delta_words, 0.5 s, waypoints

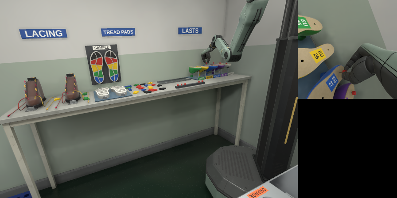R 603 145 1610, 26 92 29, -63 -7 78, 0, tips 20 42 149, 22 69 151, 8 53 82, -13 49 73. Base. Camera 1111, -2 31 95, 100 7 0

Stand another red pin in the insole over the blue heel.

R down 8 tipaway 0t501506498i501495499m500500500r500500501 B500500500
